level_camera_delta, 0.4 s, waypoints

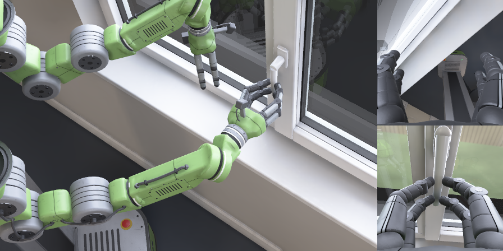R 43 1316 832, 60 9 79, 80 -13 -59, 10, tips 18 -15 147, 18 10 146, -18 5 144, -18 -18 148. L -130 1415 1003, 0 100 0, 13 0 -99, 126, tips 18 74 147, 18 -74 147, -18 -74 147, -18 74 147. Camera 2555, -11 86 49, 99 12 0

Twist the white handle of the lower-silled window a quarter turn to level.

R530490482480501472490t500508497i500493497m500498499r500515495 L502501500500500500500
